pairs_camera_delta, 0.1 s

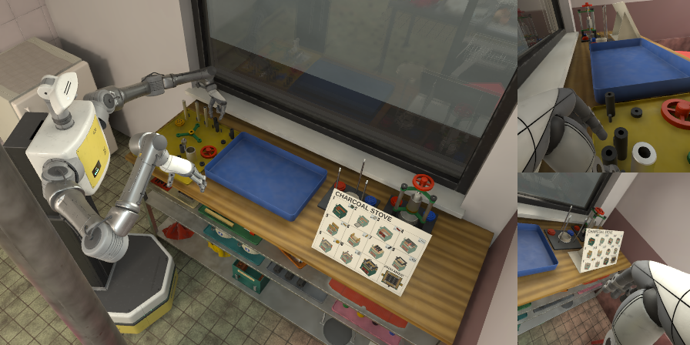R -262 40 1527, 1 68 74, 100 4 -5, 104, tips 9 -10 133, 25 112 135, 6 113 135, -11 113 131. L -243 -315 2390, -19 92 35, -91 -30 30, 22, tips 14 -24 134, 16 -77 136, 7 -47 80, -11 -43 71. Base. Camera 2407, -1 -67 -74

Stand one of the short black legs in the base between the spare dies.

R: position x=+1 y=+0 z=+0 thumb thumb_x=+0 thumb_y=+0 thumb_z=+0 ring ring_x=+0 ring_y=+0 ring_z=+0 | L: position x=+1 y=+10 z=+11 rotation rx=+0.1 ry=+0.0 rz=+0.1 grip=-4 thumb thumb_x=+0 thumb_y=-4 thumb_z=+0 index index_x=+0 index_y=+5 index_z=+0 middle middle_x=-1 middle_y=+0 middle_z=+0 ring ring_x=+0 ring_y=+0 ring_z=+0
